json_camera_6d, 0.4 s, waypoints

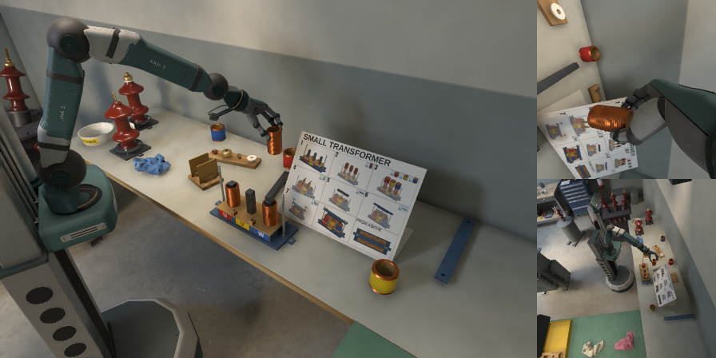R 13 -149 1110, 57 80 19, 49 -52 70, 43, tips 15 17 124, 21 74 125, 4 75 125. Base. Camera 814, -4 -82 -57
{"arm": {"position": [0.013, -0.149, 1.110], "rotation": [-0.659, 0.312, 0.685, 0.488, -0.515, 0.704], "gripper": 0.043, "thumb": [0.015, 0.017, 0.124], "index": [0.021, 0.074, 0.125], "middle": [0.004, 0.075, 0.125]}, "base": [0.000, 0.000, 0.000]}

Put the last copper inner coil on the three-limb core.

{"arm": {"position": [-0.069, -0.025, 1.101], "rotation": [-0.625, 0.279, 0.729, 0.560, -0.490, 0.668], "gripper": 0.028, "thumb": [0.015, 0.031, 0.122], "index": [0.020, 0.066, 0.124], "middle": [0.004, 0.069, 0.124]}, "base": [0.000, 0.000, 0.000]}
